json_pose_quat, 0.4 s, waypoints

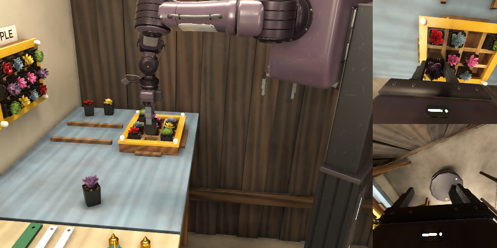R 276 -304 972, 0 0 -100, -93 -36 0, 110. L 551 177 925, 0 0 -100, 58 -82 0, 45. Base. Camera -308 985 1411, 59 -70 -40, -76 -65 2
{"right": {"position": [0.276, -0.304, 0.972], "rotation": [0.001, 0.825, -0.565, 0.002], "gripper": 0.110}, "left": {"position": [0.551, 0.177, 0.925], "rotation": [0.001, 0.953, 0.304, -0.001], "gripper": 0.045}, "base": [0.000, 0.000, 0.000]}

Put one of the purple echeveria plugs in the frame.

{"left": {"position": [0.550, 0.177, 0.892], "rotation": [0.002, 0.953, 0.303, -0.001], "gripper": 0.043}}
